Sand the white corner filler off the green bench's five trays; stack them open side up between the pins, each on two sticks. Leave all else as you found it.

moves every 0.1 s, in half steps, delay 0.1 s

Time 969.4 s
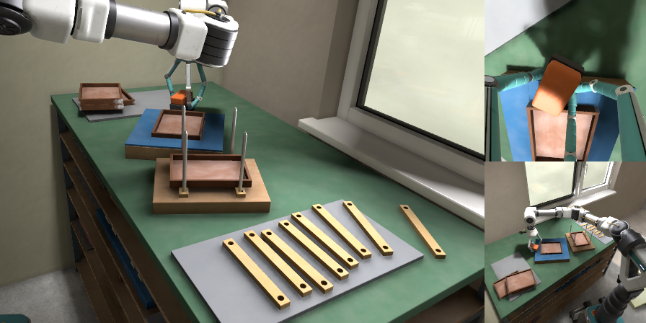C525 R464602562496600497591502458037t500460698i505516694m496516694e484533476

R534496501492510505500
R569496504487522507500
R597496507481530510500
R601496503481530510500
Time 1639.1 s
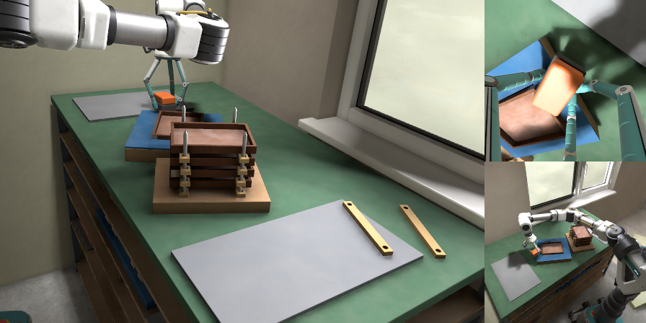C525 R452602559503599485583507556037t500460699i505516694m496516694e481535487

R475498532
R440490507
R455492474
R521496464
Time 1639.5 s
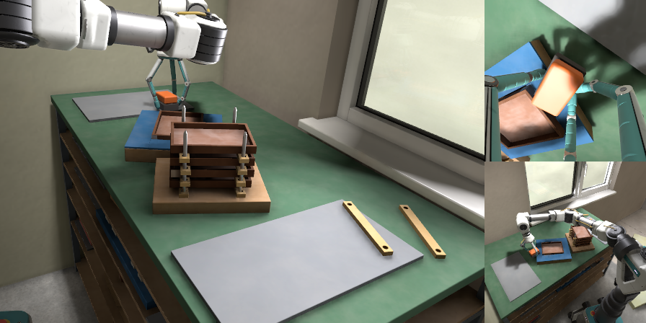C525 R450602562502599484583507556036t500460699i505516694m496516694e479535489

R567502484
R534500519
R475498532
R440490507
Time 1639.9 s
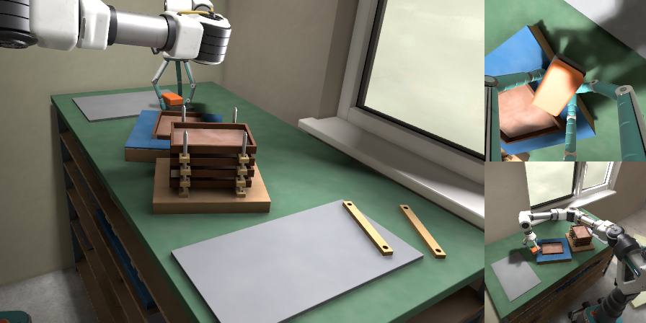C525 R456603561502599484583507555036t500460699i505516694m496516694e481535486

R455492474
R521496466
R567502484
R536500519e495494509
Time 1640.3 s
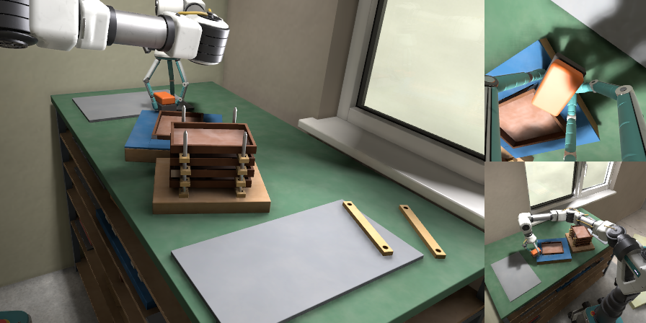C525 R452602559503599485583507556037t500460699i505516694m496516694e480535487

R475498530
R440490507
R455490474
R519498466
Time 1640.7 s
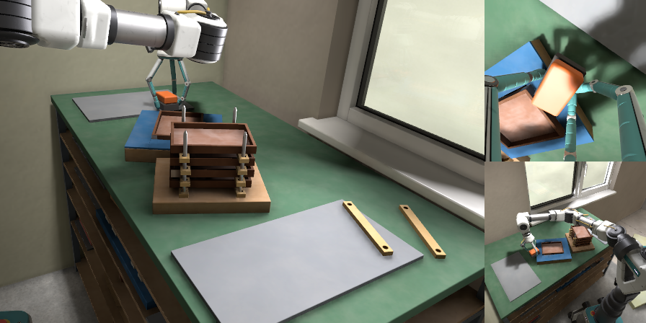C525 R450602562502599484583507556036t500460699i505516694m496516694e479535489

R567502484
R536502519
R475496532
R441490509
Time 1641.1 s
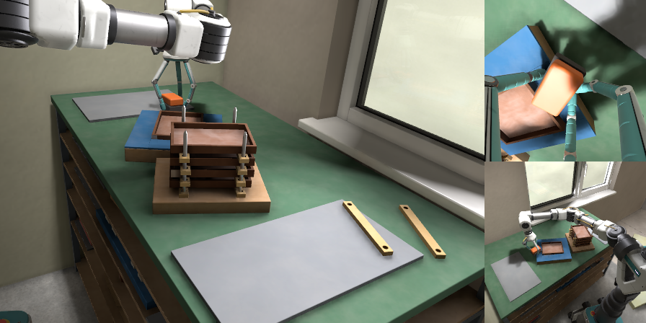C525 R456603561502599484583507555036t500460699i505516694m496516694e481534486

R455490474
R521498466
R567502482
R536500519
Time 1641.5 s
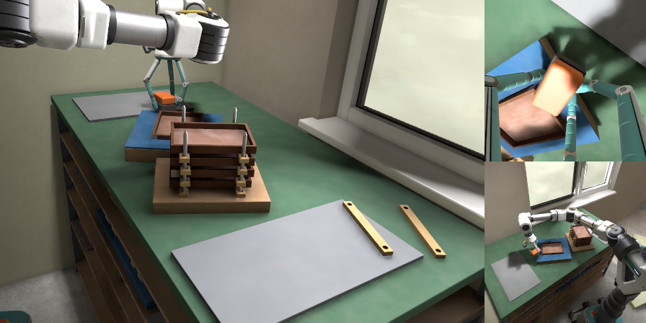C525 R452602559503599485583507556037t500460699i505516694m496516694e481535487

R475496532
R441490509
R455490474
R521498464
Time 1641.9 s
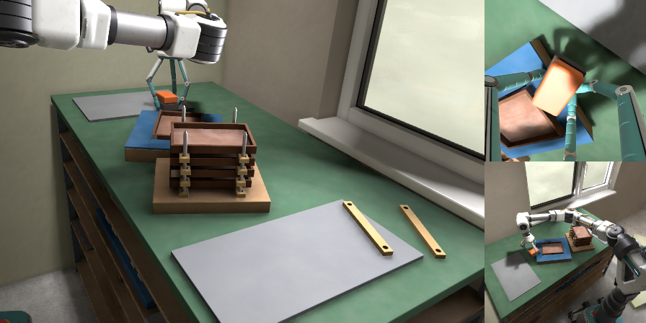C525 R450602562502599484583507556036t500460699i505516694m496516694e479535489

R567502482
R534502519
R475498532
R441490509
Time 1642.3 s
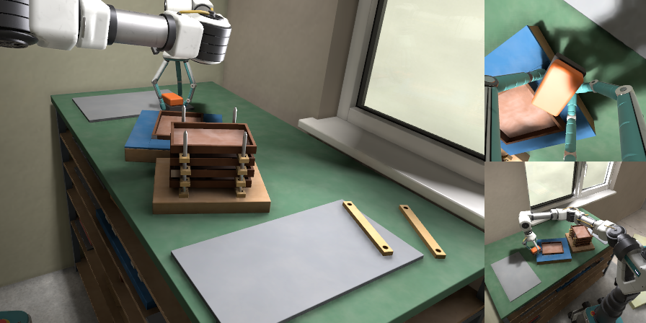C525 R456603561502599484583507555036t500460699i505516694m496516694e481534486

R455490474
R521496466
R573502481
R564500514
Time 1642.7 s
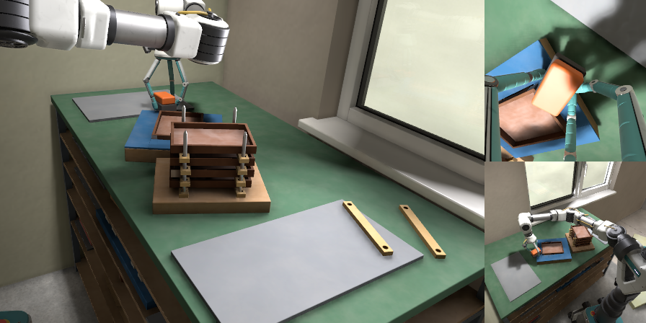C525 R452602559503599485583507556037t500460699i505516694m496516694e480535487

R525498528i490478492m509478493
R491490511
R485492485
R512498473
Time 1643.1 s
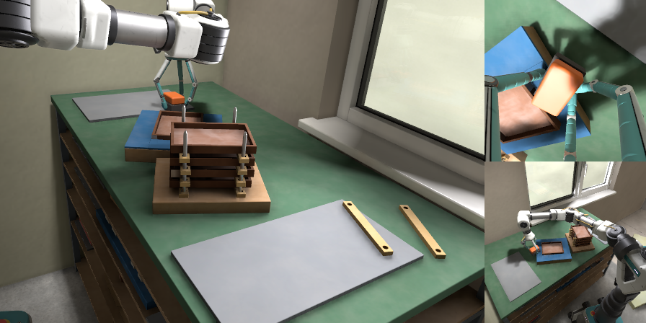C525 R457602562502599484583507556036t500460699i505516694m496516694e480535487

R536502481
R527502510504506504500
R501500532509510505500
R474494549513514507500
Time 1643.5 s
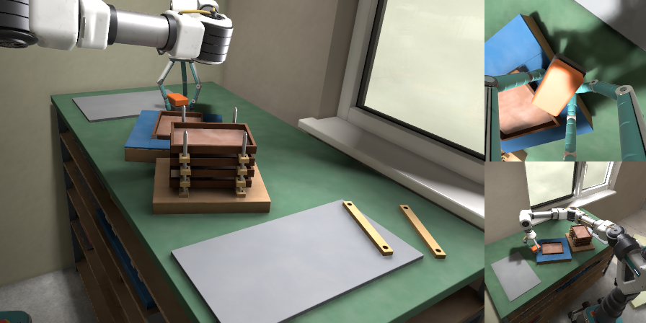C525 R461603561501599485584507554036t500460699i505516694m496516694e482534484

R463490554515514507500
R469490539
R484494520506506501500
hold
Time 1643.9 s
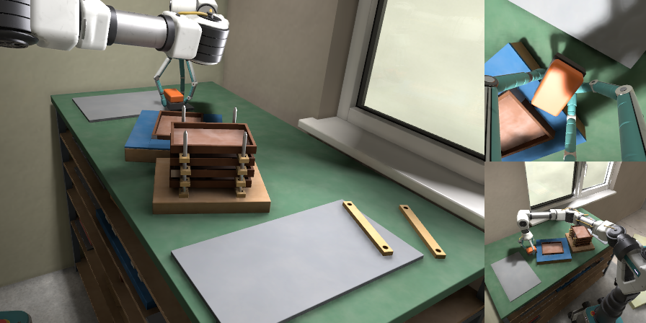C525 R456602569497600492587507549036t500460699i505516694m496516694e480535488

hold
hold
R474496478491488495500
R454496458483476491500
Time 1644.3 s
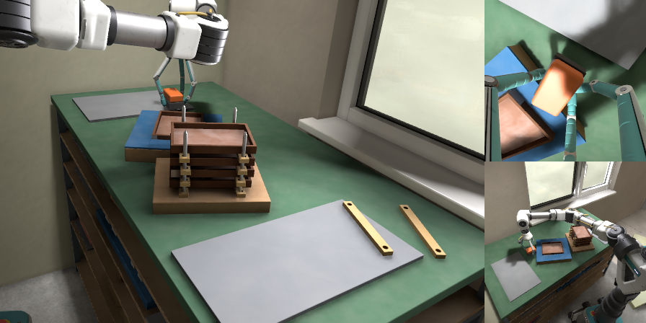C525 R456602569497600492587506548036t500460699i505516694m496516694e480535488

R448494438483476491500
R470494432487482493500
R528498449
R570504480
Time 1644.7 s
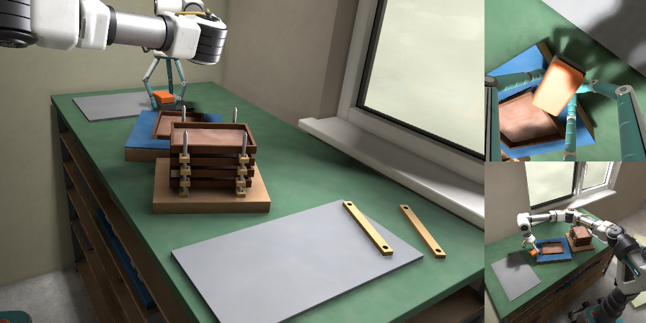C525 R450602560503599484581507558036t500460699i505516694m496516694e479536489

R538502517
R476498528
R440490507
R456492476
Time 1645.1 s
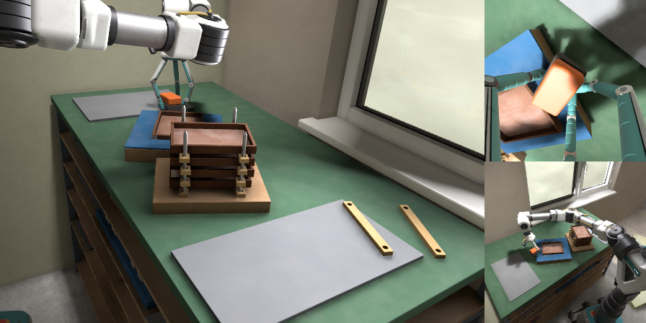C525 R453603562503599483581508559036t500460699i505516694m496516694e480535488

R521496466
R569502484
R536502517e497494506
R477498530
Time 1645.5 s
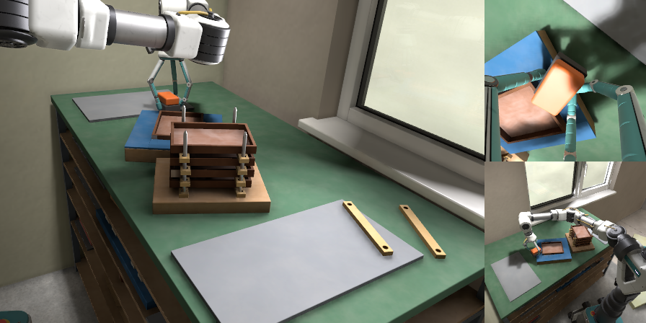C525 R455603559503599484581507558036t500460699i505516694m496516694e481535486

R440490507
R455490474
R521498464
R569502484
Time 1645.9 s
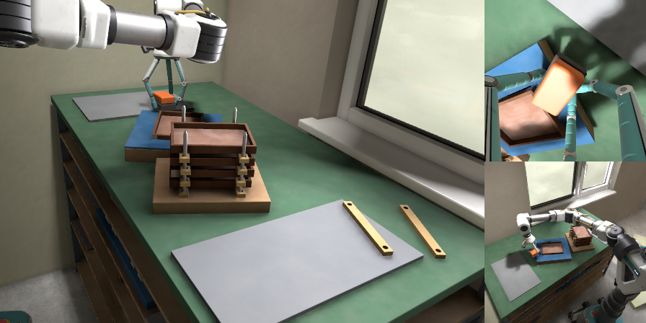C525 R450602559504598483581507559036t500460699i505516694m496516694e479535489

R536502517
R477498530
R440490507
R456490476
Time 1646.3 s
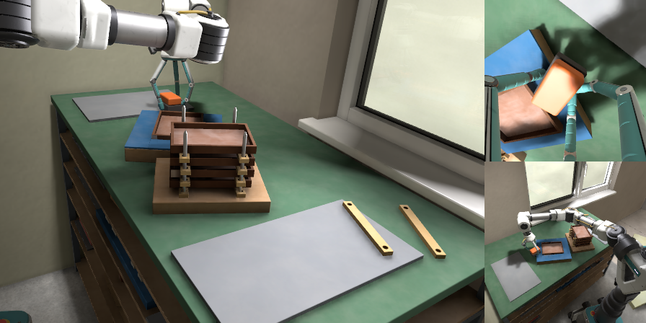C525 R453603562503599483581508559036t500460699i505516694m496516694e480535488

R521496466
R569502484
R536502517i490477492m508478493
R475498530
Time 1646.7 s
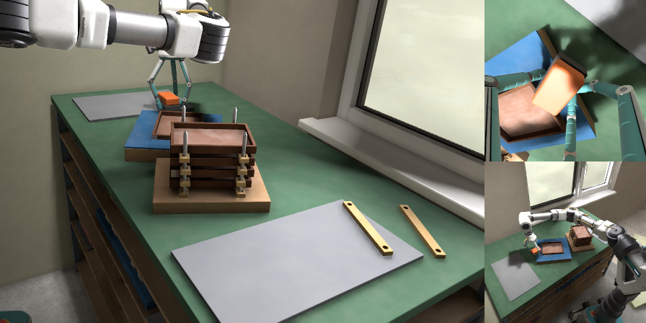C525 R455603559503599483581507558036t500460699i505516694m496516694e481534486

R440490507
R455490474
R521498466
R569502484
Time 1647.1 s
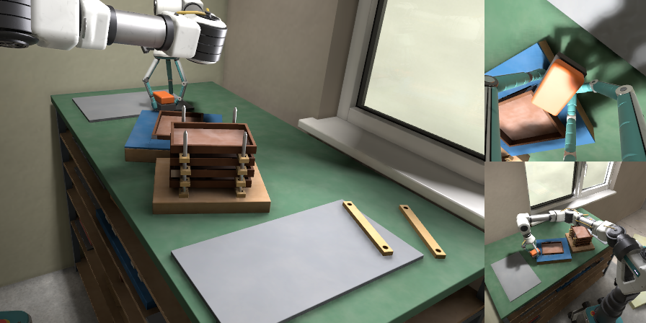C525 R450602559504598483581507559036t500459699i505516694m496516694e479535489

R536502517
R477498530
R440490507
R456490476
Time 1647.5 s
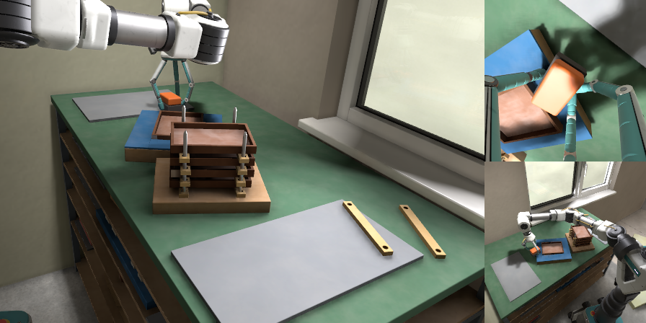C525 R453603562503599483581508559036t500460699i505516694m496516694e480535488

R521496466
R569502484
R536502517
R475498530
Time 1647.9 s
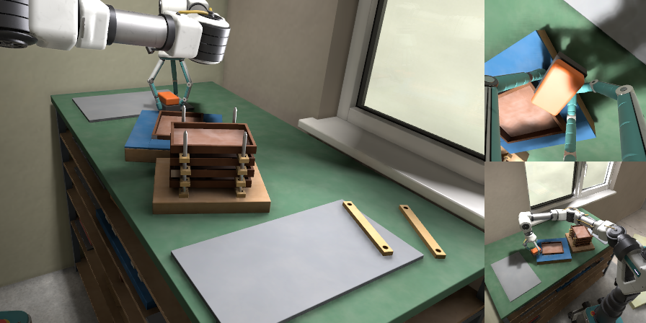C525 R455603559503599483581507558036t500460699i505516694m496516694e481535486

R440492507
R455490474
R521496464
R569502484
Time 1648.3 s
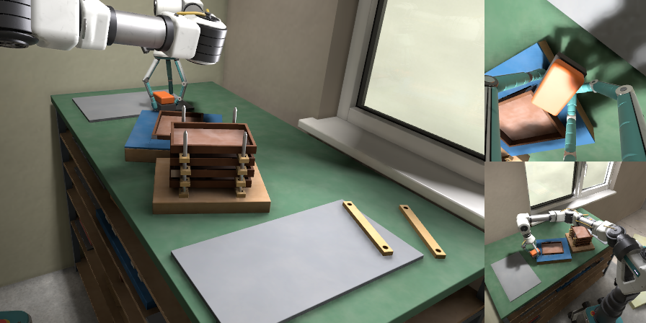C525 R450602559504598483581507559036t500459699i505516694m496516694e479536489

R536502517
R477498530
R440490507
R455490474i491476492
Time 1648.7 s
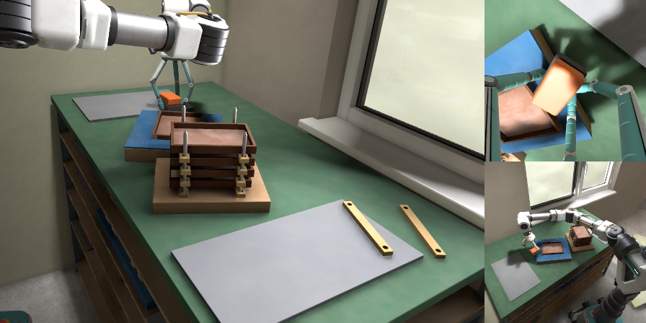C525 R453603562503599483581508559036t500460699i505516694m496516694e480535488

R521496466
R571502484
R550502516
R503498528
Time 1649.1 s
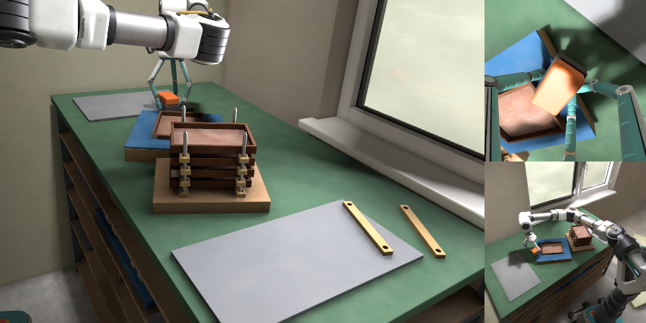C525 R456602559503599484581507559036t500459699i505516694m496516694e481535486

R467492509
R470492481
R515496471
R551502485502502502500
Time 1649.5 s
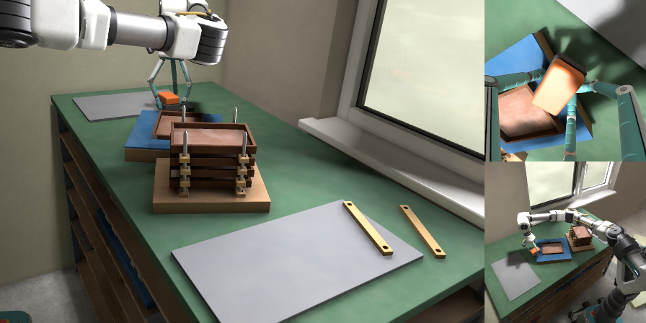C525 R453602560504598483581507559036t500459699i505516694m496516694e480536488

R537500531509514505500
R500496564515522509500
R476490564517522509500
R478492540
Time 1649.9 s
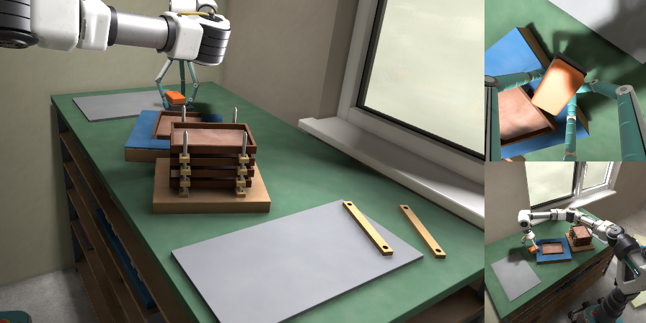C525 R457603565499599488585507553036t500459699i505516694m496516694e481535487

hold
hold
hold
hold
R476496478491486495500
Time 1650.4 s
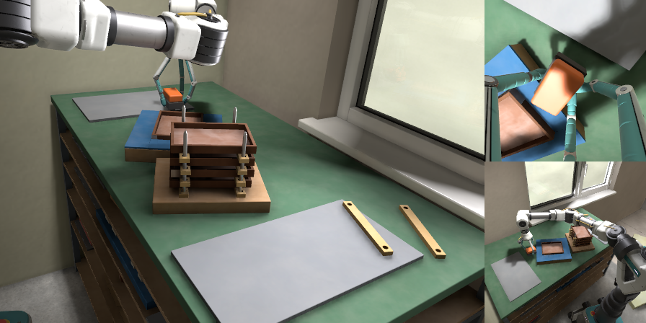C525 R455602569497600491587507550036t500459699i505516694m496516694e479536489

R456496456485476489500
R450496438483474487500
R470496434487482491500
R528500453
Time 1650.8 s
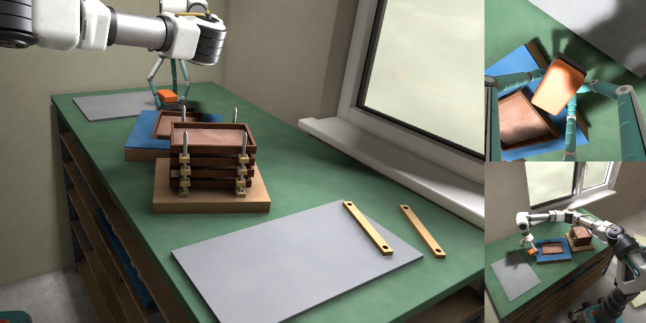C525 R451602564503599485582506557036t500459699i505516694m496516694e478536490

R569504482496496498500
R535500515498498500500e495494509
R476496526i491475492m507479494
R442490505
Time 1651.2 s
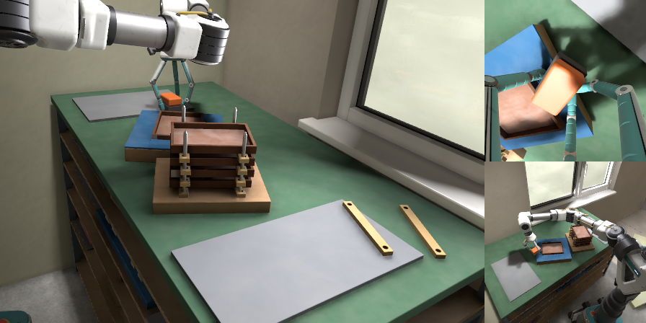C525 R457603559505598482580507560036t500459699i505516694m496516694e480535487

R456492476
R521498468
R567502486
R537500515
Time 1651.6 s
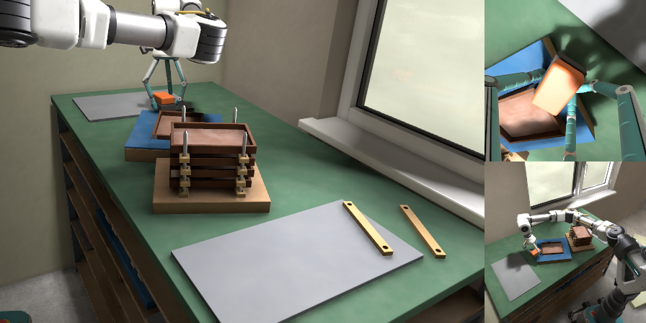C525 R451602559506598483579506561036t500460699i505516694m496516694e480535488

R476496526
R440490505
R456492476
R521498468
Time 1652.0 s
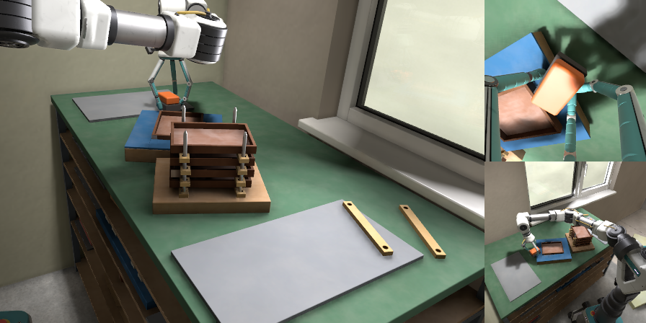C525 R452603562505598482579507561036t500459699i505516694m496516694e478535490

R569502486
R535500515
R476498526
R440492505
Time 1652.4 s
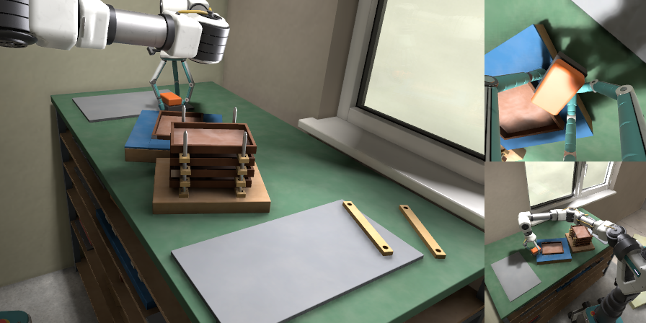C525 R457603559505598482579507560036t500459699i505516694m496516694e481535487

R456492476
R521498468
R571502486
R551500511
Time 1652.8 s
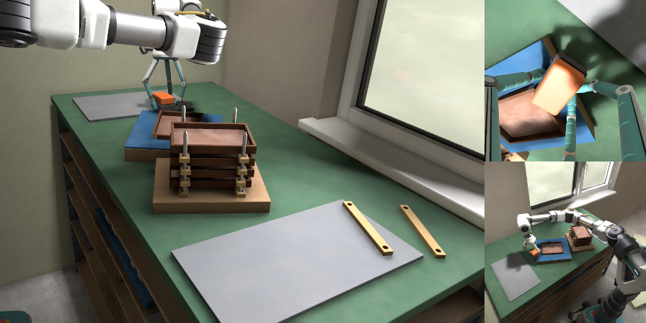C525 R451602559506598483579506561036t500459699i505516694m496516694e480535488

R504496522
R466490507
R469492487
R506498475
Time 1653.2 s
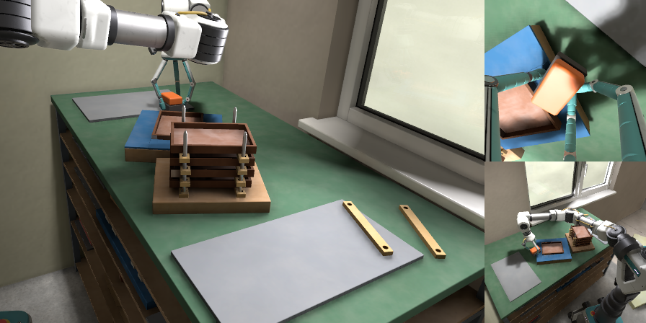C525 R455603561505598482579507561036t500459699i505516694m496516694e479535489

R536502481
R521500506
R490496519
R468492507
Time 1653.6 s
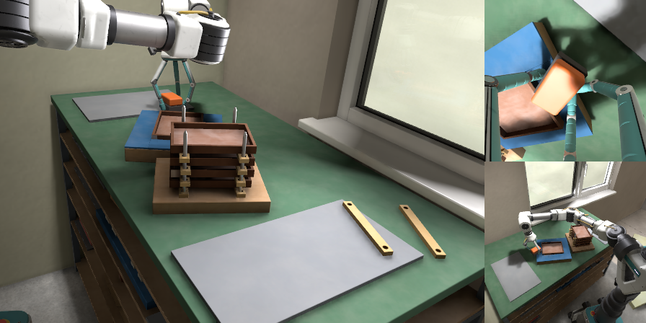C525 R457603559505598483579506561036t500459699i505516694m496516694e481535486

R473492488
R508498477
R537502487502502502500
R529500530509512505500
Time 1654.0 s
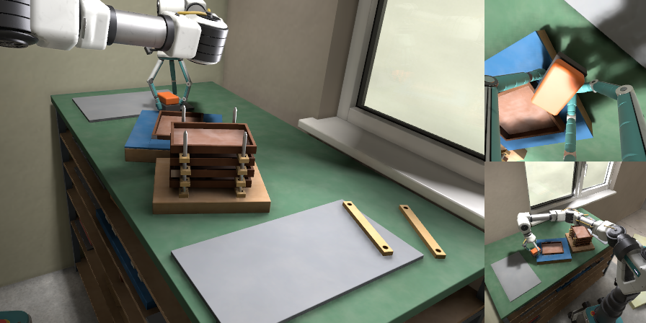C525 R454602559506598482579506561036t500459699i505516694m496516694e480535488

R506496564515522509500
R488490565515522509500
hold
R493494515
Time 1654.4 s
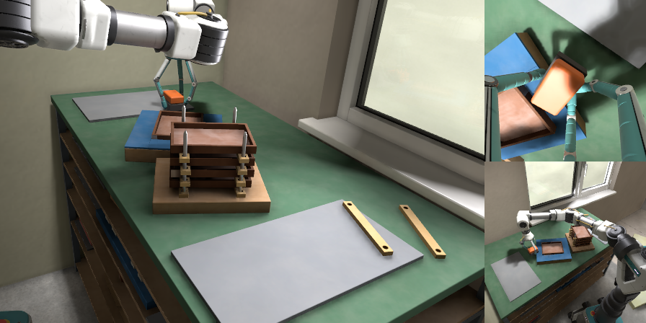C525 R456603567500599488584506554036t500459699i505516694m496516694e479536489

Ri491474492m506480495
hold
hold
R498496496502502502500
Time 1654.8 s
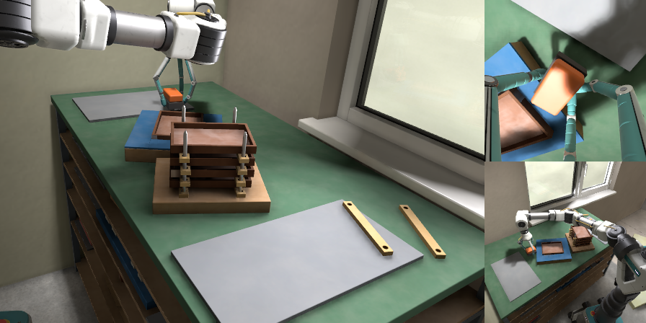C525 R456602569499599490585506552036t500459699i505516694m496516694e478536490

R500496496504506502500
R500496496504508504500
R500496496504506504500
R498496498
